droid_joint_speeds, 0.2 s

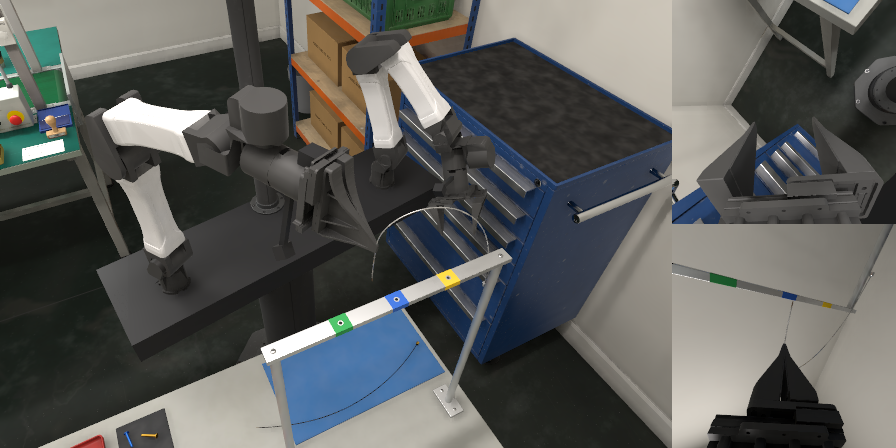R joints 24 -2 82 13 95 -8, 510 -126 506, 95 32 -5, -33 93 -15, 0. L joints -25 -18 155 19 71 101, 325 317 112, 49 -13 -86, -76 -56 -35, 75. Camera 817 -398 951, -57 41 -71, 58 81 0

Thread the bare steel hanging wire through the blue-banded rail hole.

[0.00, 0.20, -0.36, 0.03, 0.00, 0.00, 1.00, 0.00, 0.00, 0.00, 0.00, 0.00, 0.00, 0.00]
